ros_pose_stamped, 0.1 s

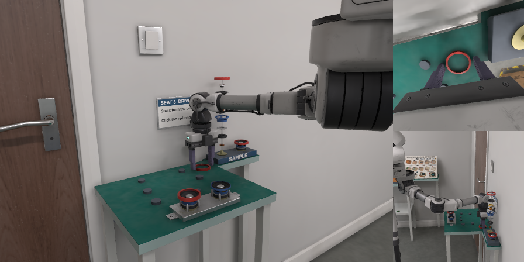R 769 -237 17, 0 -1 -100, -22 -98 1, 68. Base. Camera 121 467 354, 67 -70 -22, -73 -69 -2
pose: {position: {x: 0.7694, y: -0.2369, z: 0.0171}, orientation: {x: 0.994, y: -0.109, z: 0.000, w: 0.003}}
gripper: {position: 0.0680}
base: {forward: 0.0000, left: 0.0000, turn_left: 0.000}

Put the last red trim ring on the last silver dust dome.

pose: {position: {x: 0.7694, y: -0.2369, z: 0.0141}, orientation: {x: 0.994, y: -0.109, z: 0.000, w: 0.003}}
base: {forward: -0.0001, left: -0.0001, turn_left: 0.000}
